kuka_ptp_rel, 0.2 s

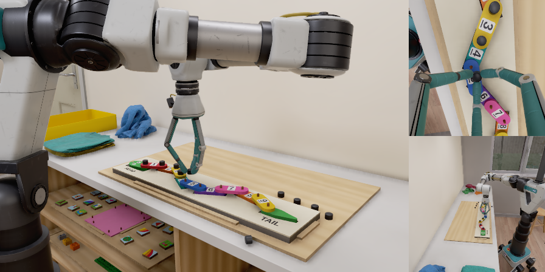R joints 56 83 -62 133 -99 87 -60, 314 -299 77, 0 0 -100, 31 -95 0, 14, tips 0 -14 199, 12 7 199, -11 6 199. Torso joints 339. Base. Camera -555 -499 409, 95 18 -26, 18 -98 -2

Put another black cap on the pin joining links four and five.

PTP_REL {A1 2.36, A2 -0.59, A3 -2.79, A4 0.18, A5 -0.28, A6 -0.21, A7 0.93}
GRIP(0.0)
